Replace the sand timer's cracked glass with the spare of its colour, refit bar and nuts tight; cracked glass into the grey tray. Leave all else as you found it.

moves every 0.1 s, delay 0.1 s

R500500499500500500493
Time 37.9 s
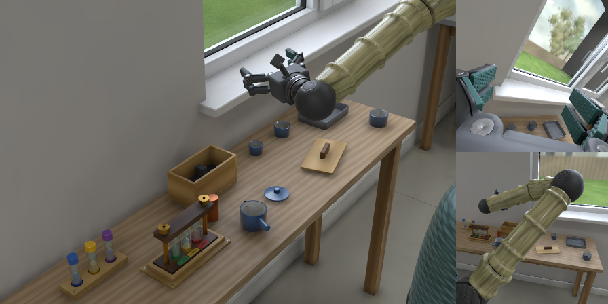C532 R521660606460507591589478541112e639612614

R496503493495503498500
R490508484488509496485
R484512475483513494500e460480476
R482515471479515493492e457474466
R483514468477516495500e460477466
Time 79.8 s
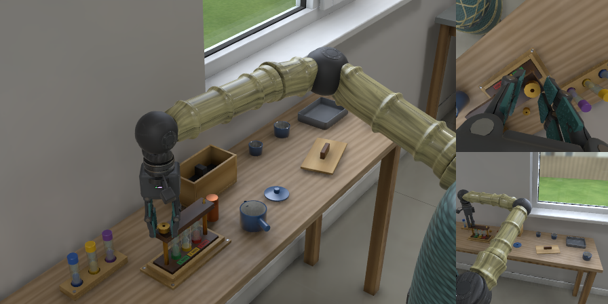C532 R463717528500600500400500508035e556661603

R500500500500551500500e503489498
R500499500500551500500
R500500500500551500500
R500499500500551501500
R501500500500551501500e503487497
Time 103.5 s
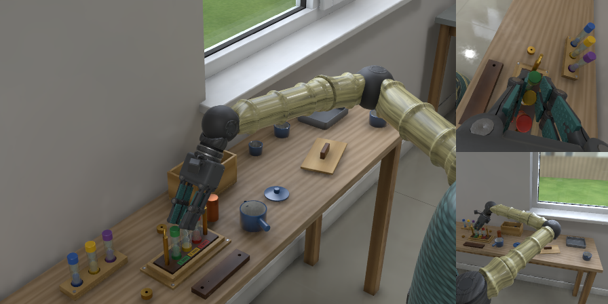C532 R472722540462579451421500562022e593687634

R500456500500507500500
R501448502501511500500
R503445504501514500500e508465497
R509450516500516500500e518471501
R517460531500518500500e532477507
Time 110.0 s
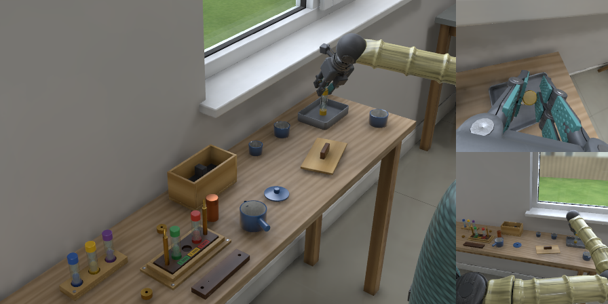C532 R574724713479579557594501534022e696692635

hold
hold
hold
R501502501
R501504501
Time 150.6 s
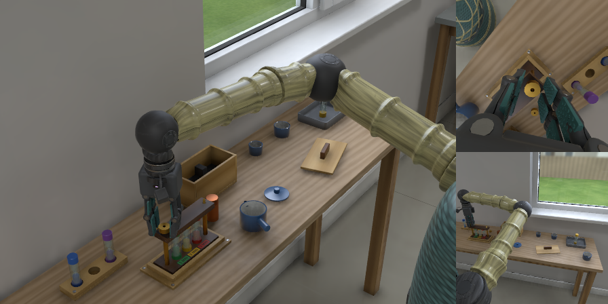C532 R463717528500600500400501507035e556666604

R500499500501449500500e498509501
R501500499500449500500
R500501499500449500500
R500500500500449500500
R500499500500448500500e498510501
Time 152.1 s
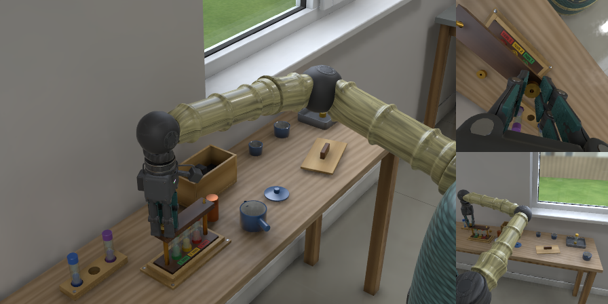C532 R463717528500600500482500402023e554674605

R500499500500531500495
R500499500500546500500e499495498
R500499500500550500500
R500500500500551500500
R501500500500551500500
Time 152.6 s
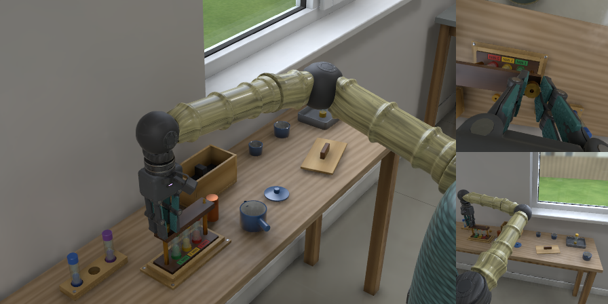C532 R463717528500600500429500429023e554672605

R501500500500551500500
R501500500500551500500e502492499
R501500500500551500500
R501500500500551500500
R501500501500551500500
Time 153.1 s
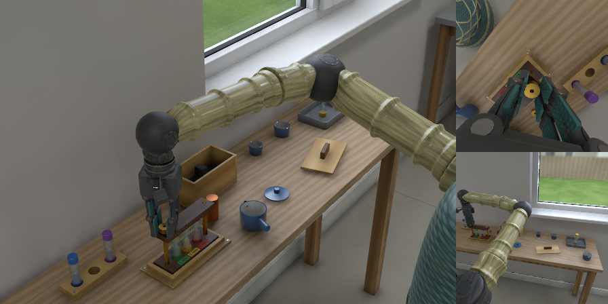C532 R463717528500600500404500528023e555666604

R501500501500551500500e502491499
R501500501500552500500
R501500501500552500500
R501500500500551499500
R501501500500551499500
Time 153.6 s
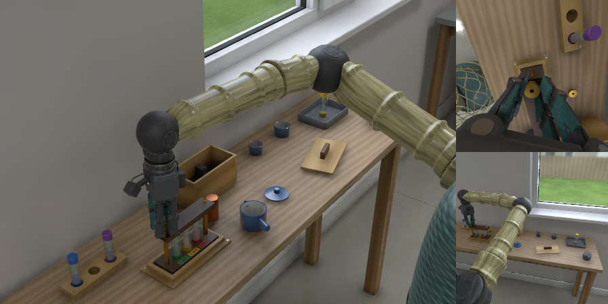C532 R463717528500600500470500595023e557660603

R501501500500551500500e502489497
R501500500500551500500
R501500501500551500500
R501500500500551500500
R501500500500551500500
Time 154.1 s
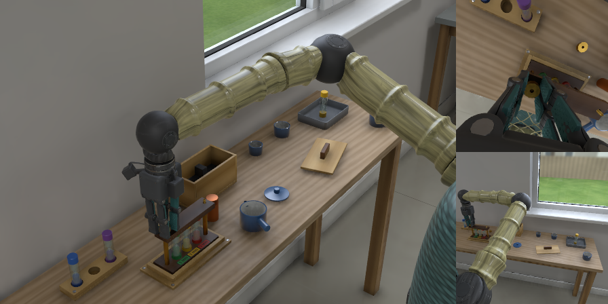C532 R463717528500600499554501584023e558652601

R501500500500551500500e502485493
R501500500500551500500
R500500500500552499500
R500500500500553499500e502482491
R501500500501547500512
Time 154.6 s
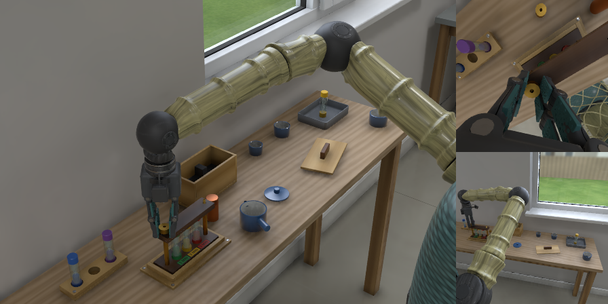C532 R463718528500600499600500492023e560643598

R501499500501526500500
R500500500500508500500
hold
R500500500500493500500
R501499499500473500500
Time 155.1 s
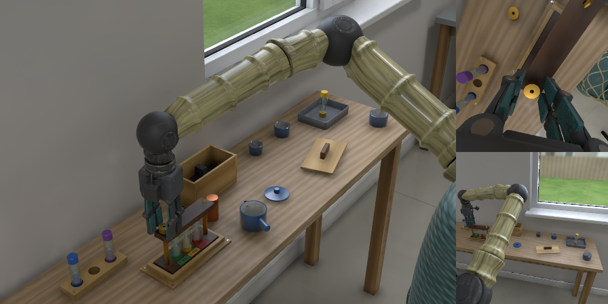C532 R463718529500600500592500461035e561639595

R500500499500455500500e496518508
R500500500501449500500
R500500500501448500500
R500499500500448499500e496520508
R500500500500449499500
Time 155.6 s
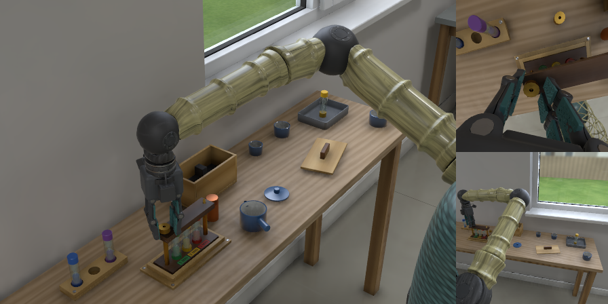C532 R463717528500600500590500544035e560646599

R500501500500449500500
R500500498500449500500
R500500499500449500500
R500500500500449500500e497516505
R501500500500449500500
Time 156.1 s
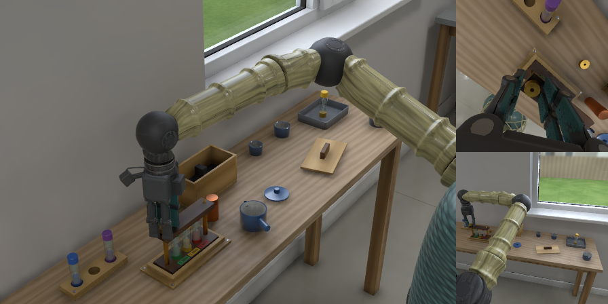C532 R463717528500600499514501599035e558655602

R500500499500448500500
R500500500501449500500
R500500500501449500500e497513502
R500500500500449500500
R500501500500449499500
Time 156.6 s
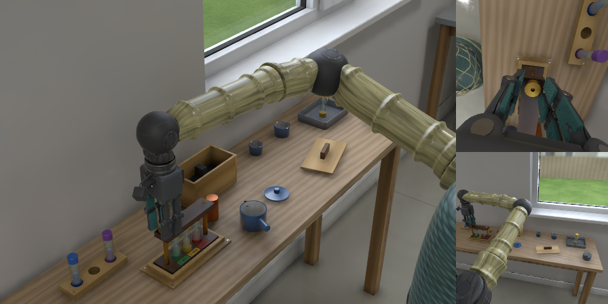C532 R463717528500600500426500567035e556662604

R500499499500449499500
R500499499500449500500e497512501
R500501500500448500500
R500501500500448500500
R500499499500449500500
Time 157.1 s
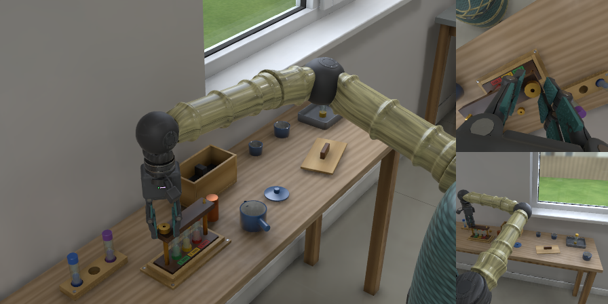C532 R463718528500600500401500486035e555668605

R500500499500449500500e498510501
R500500500501449500500
R500500500501449500500
R500499499500452500500e499508501
R500500500500471500500
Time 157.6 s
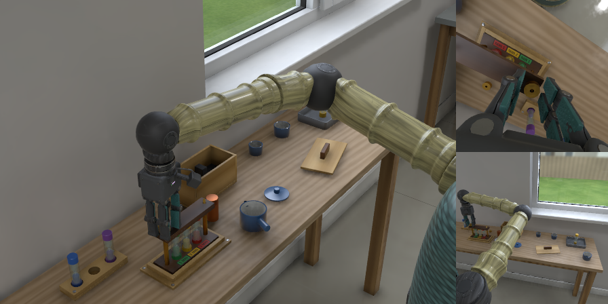C532 R463717528500600500457500410035e554672605

hold
R500499500500499500500
hold
R500500500500500500482
hold
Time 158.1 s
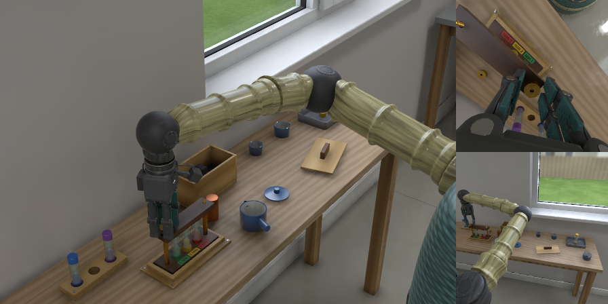C532 R463717528500600500481500402035e554674605

R500500499
hold
R501500500500504500500
R501500500500521500492
R501500500500540500500e500495499
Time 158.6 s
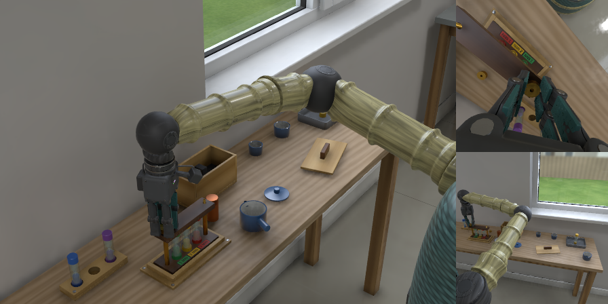C532 R463717528500600500475500403022e554674605

R500500500500549500500
R500500500500550500500
R501500500500550500500e501493499
R501500500500550500500
R500500500500550500500
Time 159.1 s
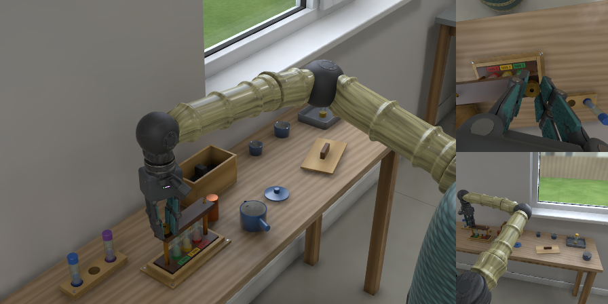C532 R463717528500600500408500461022e555670605

R500500500500550500500
R501500500500550500500e502491499
R501500500500550500500
R501500500500550500500
R501500500500550500500e502491499
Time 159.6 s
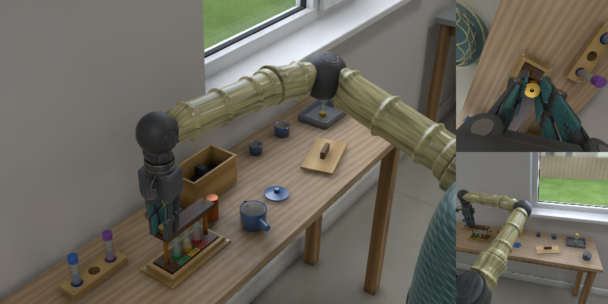C532 R463718528500600500415500553022e556665604

R501500500500550500500
R500500500500550500500
R500500500500551500500
R501500500500552500500e503487497
R501500500500547500500
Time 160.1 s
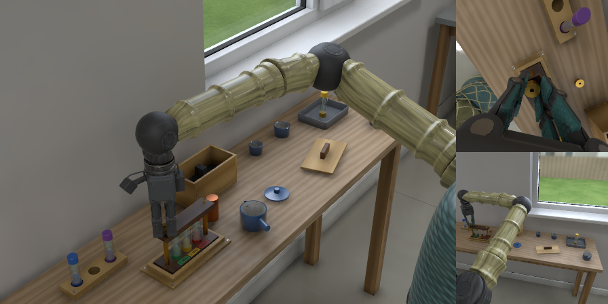C532 R463718528500600500485500599022e557658603

R501500500500534500500
R501500500500524500500
R500500500500520500500
R500500500500519500500e500498499
R501500500500519500500
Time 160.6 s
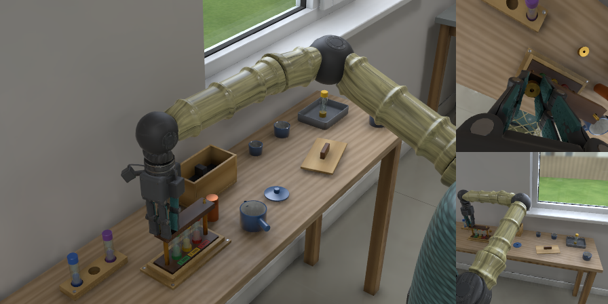C532 R463718528500600500546500589022e558653601

R501500500500519500500
R501500500500519500500
R501500500500519500500
R500500500500519500500
R500500500500520500500
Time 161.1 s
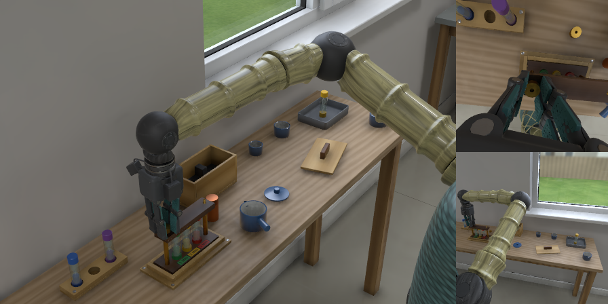C532 R463718528500600500577500563022e559650601

R501500500500520500500
R501500500500519500500
R501500500500519500500
R500500500500520500500e501497499
R500500500500520500500
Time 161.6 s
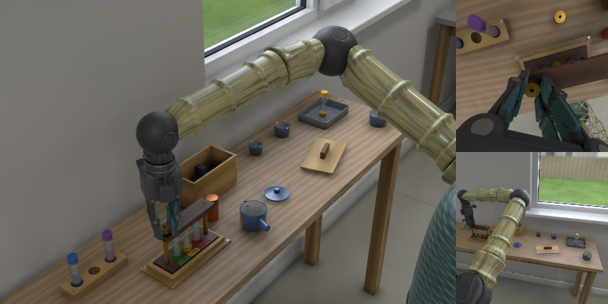C532 R463718528500600500595500531022e559646599

R500500501500518500500
R501500500500513500500
R501500500500509500500
R501500500500508500500
R501500500500508500500
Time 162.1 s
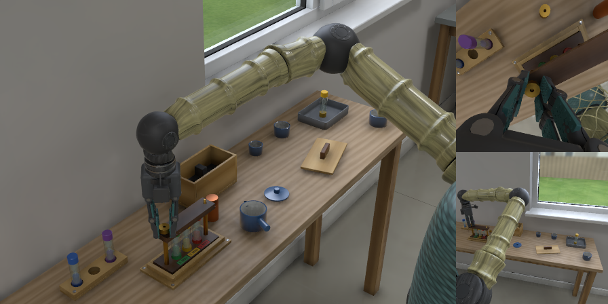C532 R463718528499600500600501507022e560645598

R500500500500497500500
hold
hold
hold
hold
R500499500500500500520
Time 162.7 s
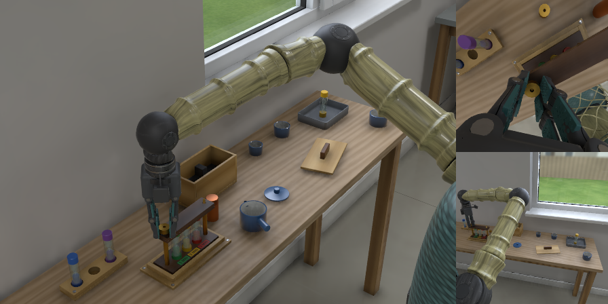C532 R463718528500600500600501508022e560645598

hold
hold
hold
R500494500500498500500
R500482499500495500500
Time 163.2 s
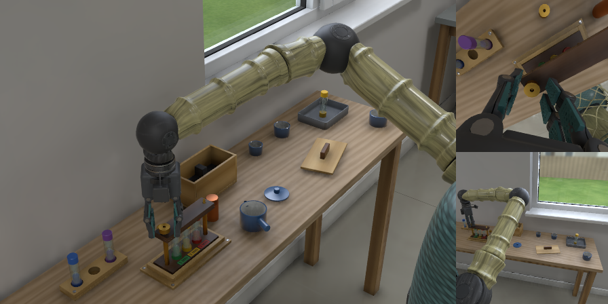C532 R463717528500600499600500508042e560644598

R500473503500485500500
R498472511500469500500
R496478522500458500500
R494487531500455500500e505516515
R493495536500456500500e505521517
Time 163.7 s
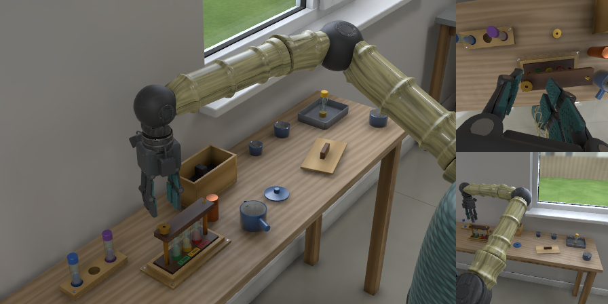C532 R462705533500600499587501548042e562644600

R493500539501457500500
R493503538501456500500
R494506534500456500500
R494511531500456500500
R495518527501454500500
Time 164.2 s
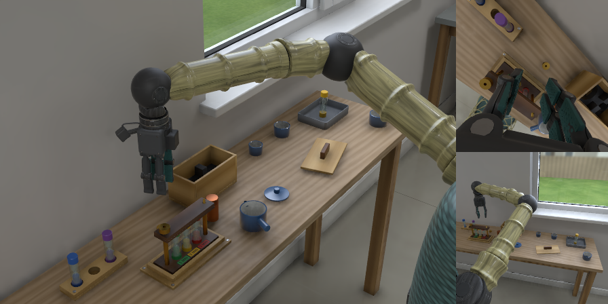C532 R458706555500600499514501599042e565654609

R496524521501453500500e500525510
R497530514500453500500e499527509
R498535509500454500500e498526507
R499536504501458500500
R500535501501463500500
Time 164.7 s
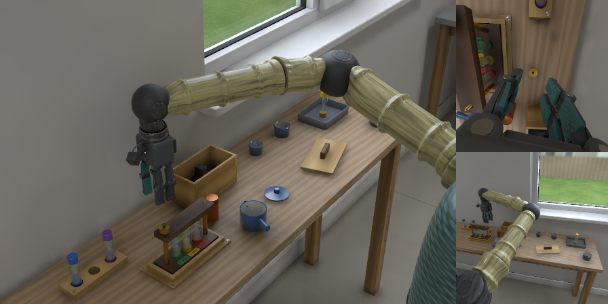C532 R456722564501600499433501574042e565667614

R500530500500469500500
R500524500500475500500
R500513499500486500500
R501504499500495500500
hold
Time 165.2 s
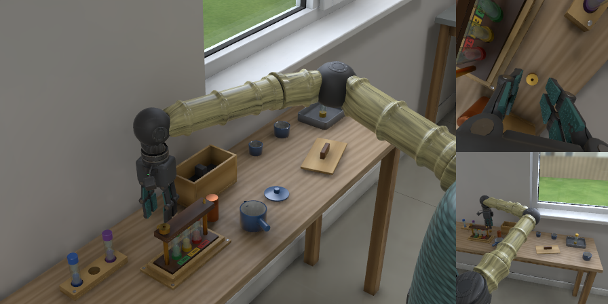C532 R456734564501600500407501538042e564676615

hold
R499509500
R499519500500501501500
R500523500
R501521499
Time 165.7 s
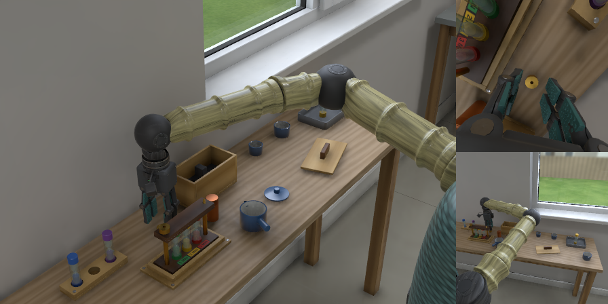C532 R456740565500600500408500538042e565678616

R500517499e499511501
R499513500e499511501
R500506500e500506501
hold
hold
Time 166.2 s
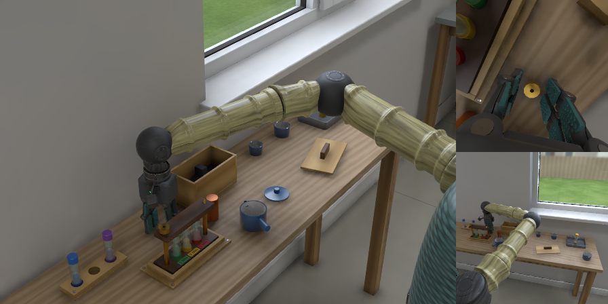C532 R456746564500600500408500538042e564682616

R500500500500500500477
hold
R500500500
hold
hold
R500500500500500500495
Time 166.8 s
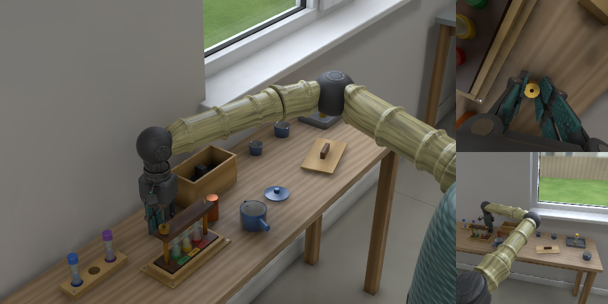C532 R456747564500600500408500538023e564683616

hold
hold
R500486500500493500500
R500472500500483500500
R500462499501468500500
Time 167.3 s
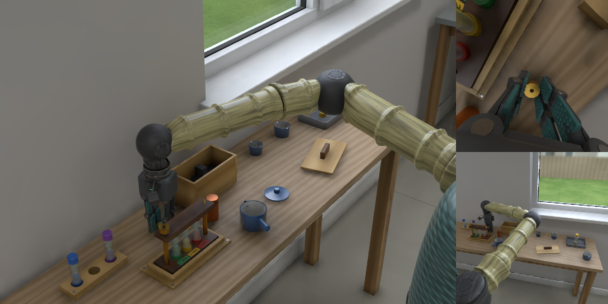C532 R456743565500600500405500531023e565682616

R500460499501456500500
R501460499500451499500
R505462497500449499500e502490499
R513468494500448500500e506492503
R521475491500448500500e512495508
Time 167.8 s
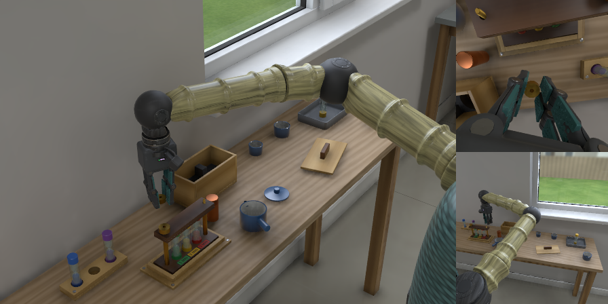C532 R458722564500600500414500448023e565673615

R528480488500449500500e514497510
R532485485500451499500e515500511
R532488485500455499500
R529490487500460499500
R523494490500467499500
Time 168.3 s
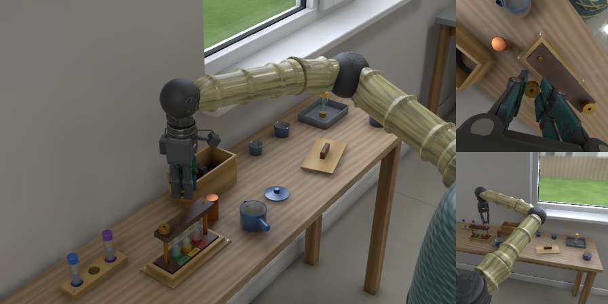C532 R474712557499600500489500401023e573672621

R517498492500475499500
R509500495500487499500
R503500498
hold
R500500500500500500500
hold
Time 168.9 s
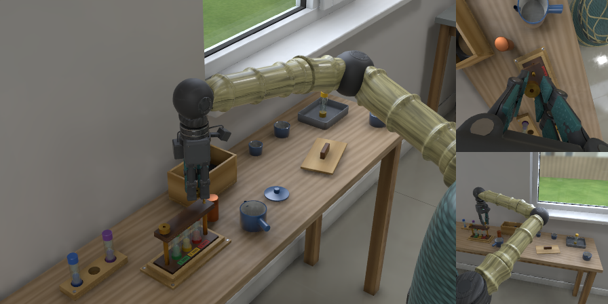C532 R480712554500600500520500402023e576672623

R500500500
R502501500
R504501501
R505501501
R505501501
R505502501
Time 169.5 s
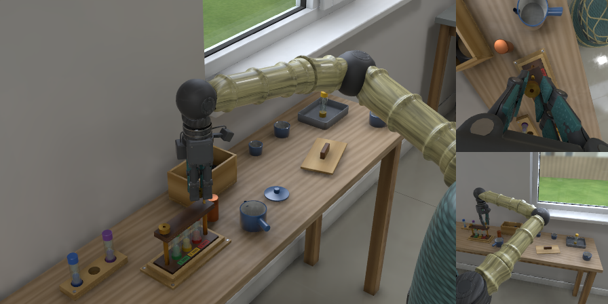C532 R482712554500600500520500402023e578672624

R505502501
R504502501
R503503501
R502504500
R501505500
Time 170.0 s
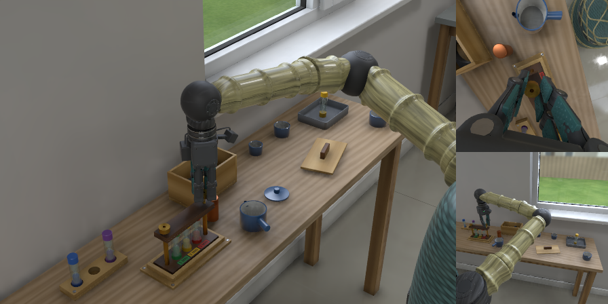C532 R484714555500600500520500402023e580673625

R500505500
R500505500
R500505499e499508501
R500505499e499508501
R500504500e501502501
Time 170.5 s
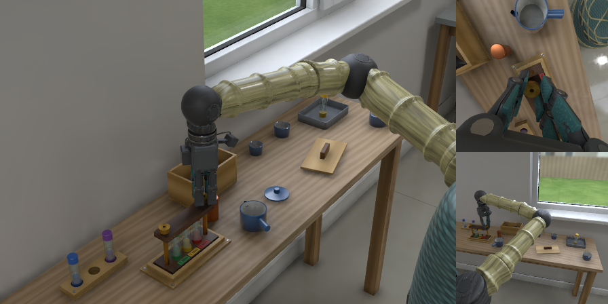C532 R484717555500600500520500402023e580675625

hold
hold
R500502500500521500500
R500502500500543500500
R500502500500551500500e502494500
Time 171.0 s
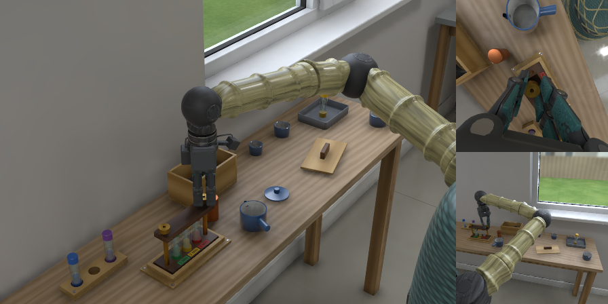C532 R484717555500600500498500400023e580674625

R500502500500552500500
R500502500500552500500
R500502501500552500500e503492500
R500502501500552500500
R500502501500552500500
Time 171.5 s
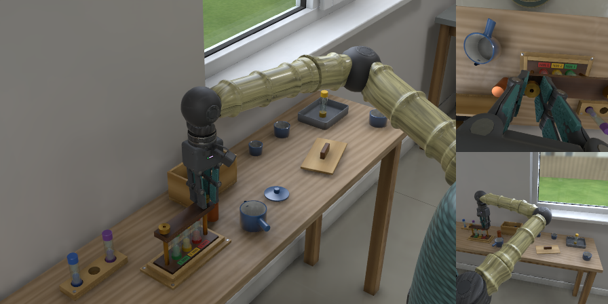C532 R484717555500600500416500445023e581670625

R500502501500552500500e502492499
R500502501500552500500
R500502501500552500500
R501502501500552500500e503491499
R501502501501552500500
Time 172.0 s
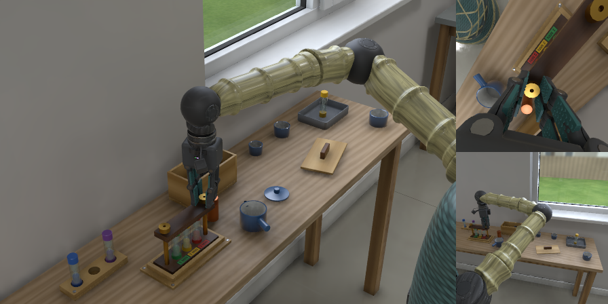C532 R484717555500600500405500530023e582664624

R501502501501552500500
R501502501500552500500e502491498
R501502501500552500500
R501502501500552500500
R501502500501552500500e502488497
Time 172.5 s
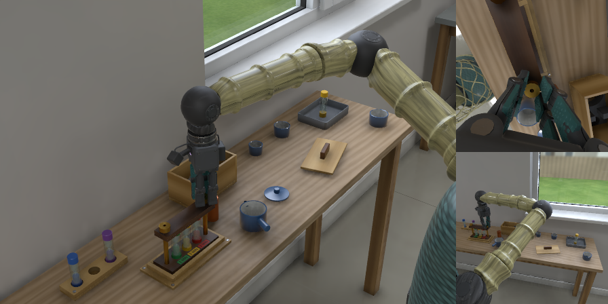C532 R484717555500600499481501598023e583658623

R501502500501552500500
R501502500500552500500
R501502500500552500500
R501502500500552500500e502487495
R501502500500552499500
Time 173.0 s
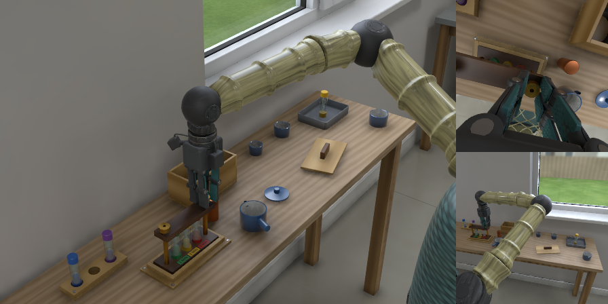C532 R484717555500600499563501577022e584651621

R501502500500552499500
R501502500500552500500e502486494
R501502500500552500500
R501502500500552500500
R501502500501542500512e501487494
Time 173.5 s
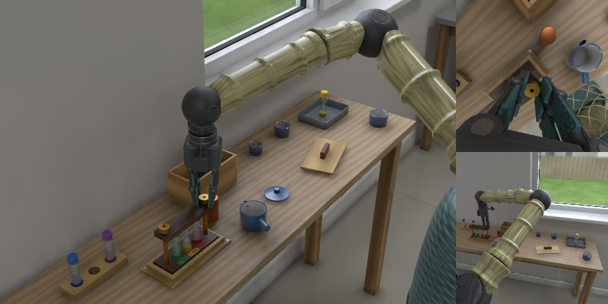C532 R484717555500600499600500491022e586643617

R501502500501522499500
hold
hold
R500498499500490500500
R500499500500470500500
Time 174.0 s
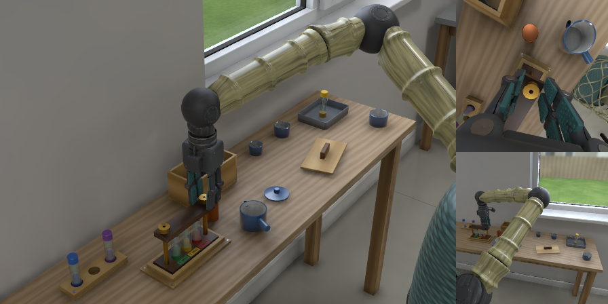C532 R484718555500600500589500454035e586640616

R500500500500454500500
R500500499500449500500
R500500499500449500500e498518508
R500500500500449500500
R500500500500449500500
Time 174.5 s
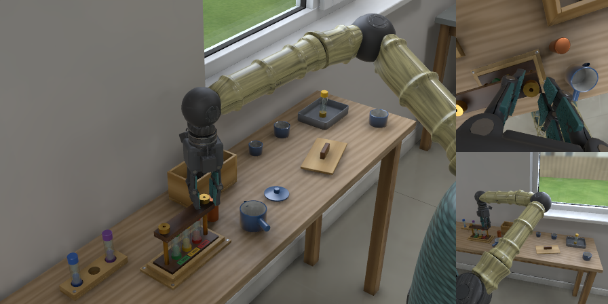C532 R484717555500600500595500531035e585646619

R500499500500449500500e498516506
R500500499500449500500
R500501500500449499500
R499500500500449500500
R499499499500449500500e497515504
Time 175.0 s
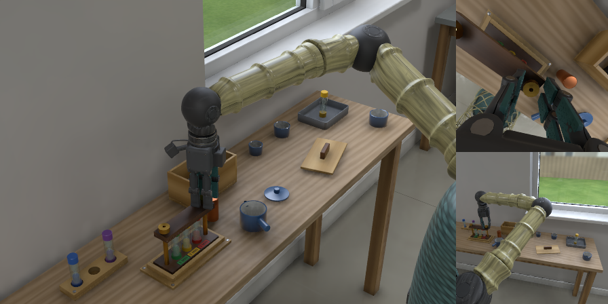C532 R484717555500600500518500598035e584654622

R500500499500449500500
R500500500500449500500
R500499500501449500500
R500499500501449500500e497512502
R500500499500449500500
